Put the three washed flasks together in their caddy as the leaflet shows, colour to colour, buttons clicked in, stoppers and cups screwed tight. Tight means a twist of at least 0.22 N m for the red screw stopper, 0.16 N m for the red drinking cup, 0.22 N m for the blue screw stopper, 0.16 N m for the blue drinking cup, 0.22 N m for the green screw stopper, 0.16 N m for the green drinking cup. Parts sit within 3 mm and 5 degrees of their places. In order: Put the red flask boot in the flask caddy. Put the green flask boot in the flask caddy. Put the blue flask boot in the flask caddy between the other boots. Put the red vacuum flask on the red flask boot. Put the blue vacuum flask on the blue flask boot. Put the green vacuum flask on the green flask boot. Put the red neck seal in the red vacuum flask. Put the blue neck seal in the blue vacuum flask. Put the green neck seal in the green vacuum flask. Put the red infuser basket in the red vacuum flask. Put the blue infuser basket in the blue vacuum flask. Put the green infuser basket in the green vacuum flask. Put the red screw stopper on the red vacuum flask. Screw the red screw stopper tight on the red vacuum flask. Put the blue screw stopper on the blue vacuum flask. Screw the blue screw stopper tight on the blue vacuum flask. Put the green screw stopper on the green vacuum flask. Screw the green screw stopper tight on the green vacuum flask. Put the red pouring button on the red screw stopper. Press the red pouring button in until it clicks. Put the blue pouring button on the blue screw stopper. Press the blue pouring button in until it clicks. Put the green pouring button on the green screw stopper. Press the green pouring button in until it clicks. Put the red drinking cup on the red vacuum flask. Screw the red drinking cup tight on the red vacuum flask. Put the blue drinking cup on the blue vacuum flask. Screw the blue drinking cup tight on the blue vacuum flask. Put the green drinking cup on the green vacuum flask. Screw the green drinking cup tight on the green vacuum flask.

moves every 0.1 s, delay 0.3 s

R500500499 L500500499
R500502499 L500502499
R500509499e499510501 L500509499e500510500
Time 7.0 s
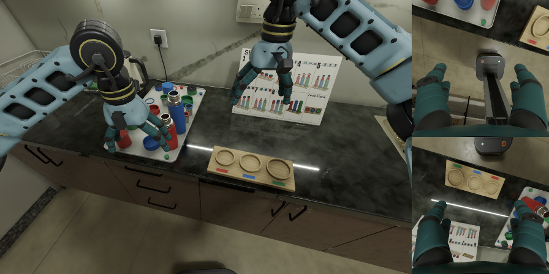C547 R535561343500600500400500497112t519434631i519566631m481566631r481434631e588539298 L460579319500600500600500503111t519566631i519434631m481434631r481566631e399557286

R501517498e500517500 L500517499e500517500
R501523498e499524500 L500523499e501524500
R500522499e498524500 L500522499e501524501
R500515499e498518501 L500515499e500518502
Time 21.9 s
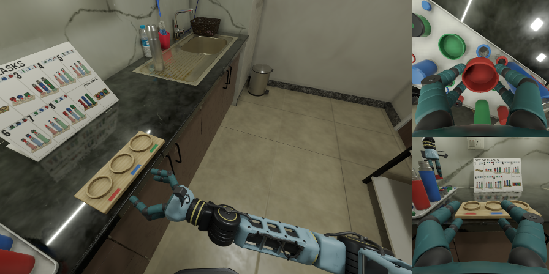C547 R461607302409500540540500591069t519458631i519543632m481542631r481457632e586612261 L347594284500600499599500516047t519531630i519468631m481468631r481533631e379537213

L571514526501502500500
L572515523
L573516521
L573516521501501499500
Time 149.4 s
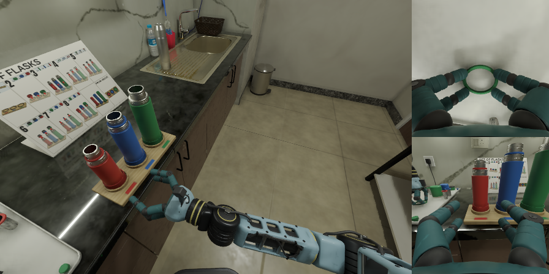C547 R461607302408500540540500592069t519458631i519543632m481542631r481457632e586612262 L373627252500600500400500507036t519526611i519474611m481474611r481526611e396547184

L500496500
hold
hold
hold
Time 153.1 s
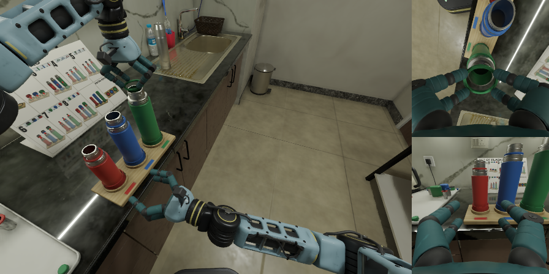C547 R461607301408500540540500592069t519458631i519543632m481542631r481457632e586612262 L448565361500600500400500509035t519526611i519474611m481474611r481526611e418532294

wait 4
L500503499
L500507499500500501500
L500512498
L500515498
L500516498
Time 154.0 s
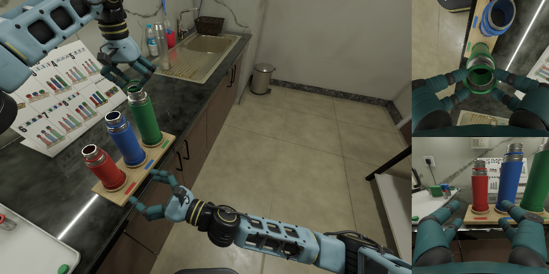C547 R461607301408500540540500592069t519458631i519543632m481542631r481457632e586612262 L448566362500600500400500509035t519526611i519474611m481474611r481526611e418532294

L500515499
L501512499
L501508499
hold
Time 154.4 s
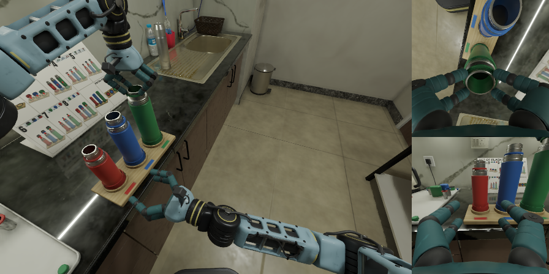C547 R461607301408500540540500592069t519458631i519543632m481542631r481457632e586612262 L448573362499600500400499509035t519526611i519474611m481474611r481526611e416535294

hold
hold
Li500502500m500503499
Lt500499500i500501500m500501500r500499500
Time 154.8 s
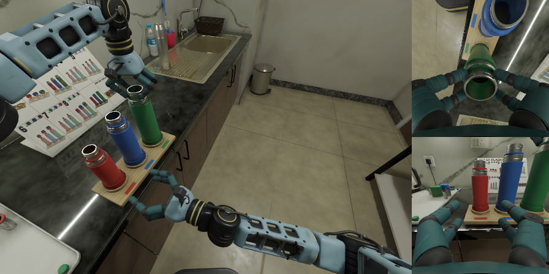C547 R461607301408500540540500592069t519458631i519543632m481542631r481457632e586612262 L448574362499600500400499509035t519526611i519474611m481474611r481526611e415536294

Lt500501501i500499501m500499501r500501501
L500501499t500502502i500498502m500497502r500503502
Lt500506505i500494505m500494505r500506505
hold
Lm500495504r500505504
Li500497502
Li500499501m500500501r500500501
hold
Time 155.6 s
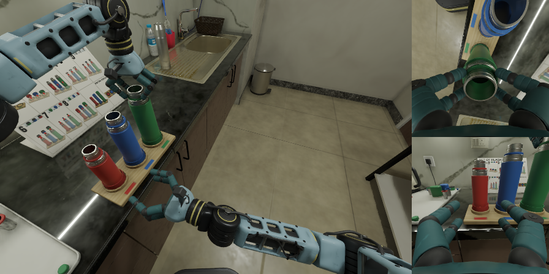C547 R461607301408500540540500592069t519458631i519543632m481542631r481457632e586612262 L448574362500600500400500509045t519531616i519470615m481469615r481531615e415536294

L501496498
L501489499m500500499r500500499
L501480499t500501500i500499500
L501472498m500499500r500501500
L499469497m500499500r500501500
